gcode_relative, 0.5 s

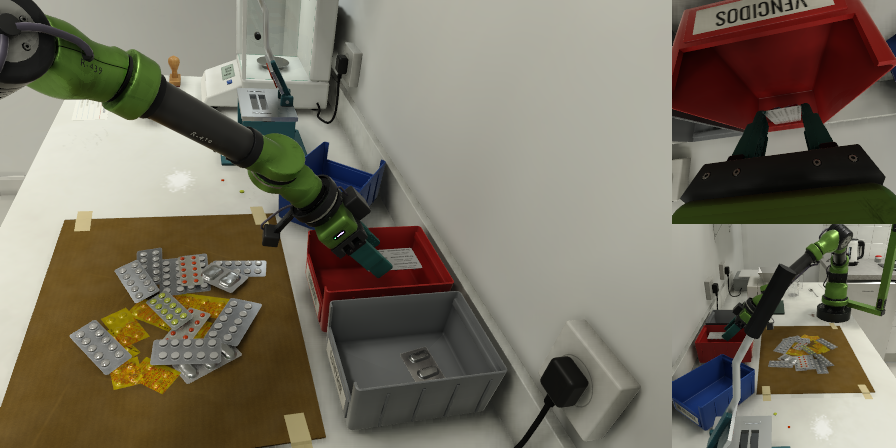R 575 -87 84, 50 -50 -71, 70 72 -2, 48. Camera 27 -295 539, 73 37 -58, 52 -84 12

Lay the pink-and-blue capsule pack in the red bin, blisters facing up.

G91 G1 X7.6 Y-9.7 Z43.5 A-22.4 B25.3 C25.2 S46.8
